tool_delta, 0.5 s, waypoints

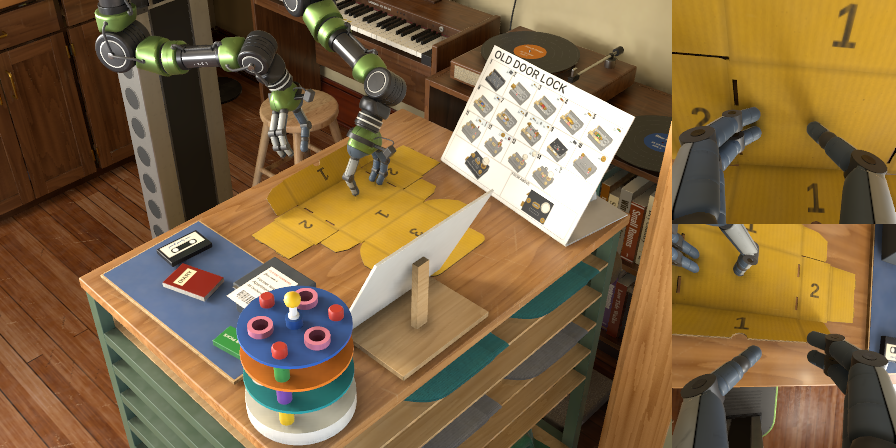R -135 1051 1695, 13 88 -45, -56 -31 -77, 50, tips 0 -34 145, 12 33 147, -12 33 147. L 27 1140 1672, 1 100 -1, -72 0 -70, 50, tips 0 34 146, 12 -34 147, -12 -33 146. Base. Camera 1160, -2 60 80, 100 4 0

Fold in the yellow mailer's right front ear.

R471546508511468599499t500500500i500500500m500500500 L493496516500498500502t500498501i500501500m500490502 B501501500
